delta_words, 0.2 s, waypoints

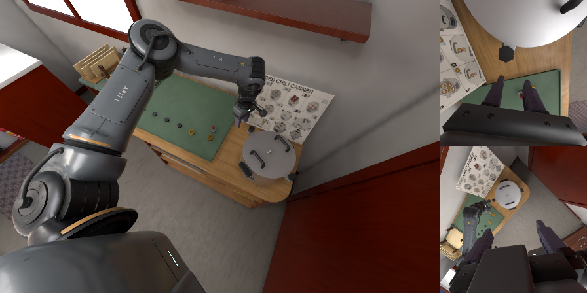R 220 45 126, 4 98 19, 41 16 -90, 94. L 105 591 440, 0 100 0, -78 0 -63, 40. Base. Head 47 63. Camera 790, 0 89 46, 100 0 0

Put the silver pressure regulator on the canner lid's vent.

R right 0 L left 46 down 33 away 23 ccw 17 B500500500
